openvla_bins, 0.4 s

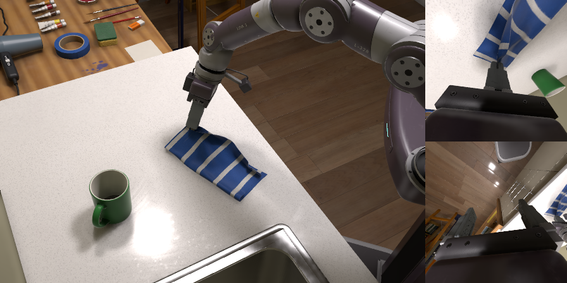R 295 -359 1094, -5 65 76, -29 72 -64, 94. L -47 -48 1088, -29 79 54, -23 49 -84, 2. Camera 857, 5 -65 -76

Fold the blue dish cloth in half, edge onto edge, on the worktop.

128 128 128 128 128 128 255 128 128 130 127 128 128 11
